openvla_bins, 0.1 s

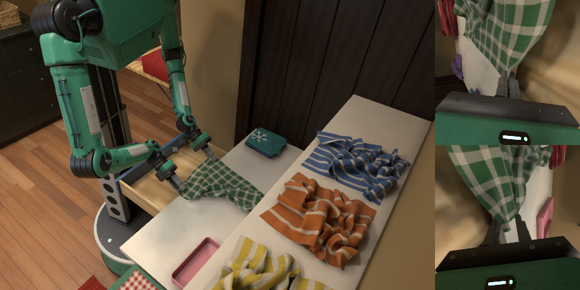R -152 182 1329, 64 77 -3, 45 -40 -80, 30. L -19 63 1476, 61 79 4, -49 34 80, 2. Base. Camera 1812, 3 -75 -66

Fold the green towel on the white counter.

127 128 128 126 129 127 71 128 128 128 128 128 128 0 128 128 128
